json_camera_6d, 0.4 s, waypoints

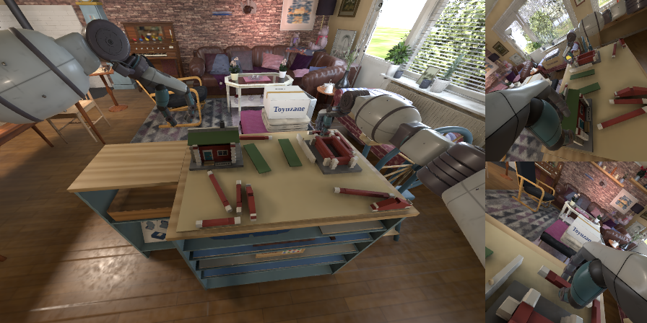R 440 -172 936, 0 74 67, -11 -67 74, 15, tips 22 40 153, 30 75 154, 6 75 155. L -214 -148 577, 0 74 67, -81 39 -44, 31, tips 21 -32 153, 30 -83 155, 6 -83 155. Base. Head -6 42. Camera 1416, 0 -74 -67
{"right": {"position": [0.440, -0.172, 0.936], "rotation": [-0.994, 0.074, -0.080, -0.109, -0.667, 0.737], "gripper": 0.015, "thumb": [0.022, 0.040, 0.153], "index": [0.030, 0.075, 0.154], "middle": [0.006, 0.075, 0.155]}, "left": {"position": [-0.214, -0.148, 0.577], "rotation": [0.588, 0.542, -0.600, -0.809, 0.394, -0.436], "gripper": 0.031, "thumb": [0.021, -0.032, 0.153], "index": [0.030, -0.083, 0.155], "middle": [0.006, -0.083, 0.155]}, "base": [0.000, 0.000, 0.000], "head": [-0.106, 0.735]}

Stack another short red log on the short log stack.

{"right": {"position": [0.434, -0.187, 0.851], "rotation": [-0.995, 0.069, -0.073, -0.100, -0.669, 0.737], "gripper": 0.000, "thumb": [0.023, 0.055, 0.148], "index": [0.030, 0.065, 0.151], "middle": [0.006, 0.068, 0.152]}, "left": {"position": [-0.215, -0.148, 0.576], "rotation": [0.588, 0.542, -0.600, -0.809, 0.394, -0.436], "gripper": 0.031, "thumb": [0.021, -0.032, 0.153], "index": [0.030, -0.083, 0.155], "middle": [0.006, -0.083, 0.155]}, "base": [0.000, 0.000, 0.000], "head": [-0.106, 0.735]}
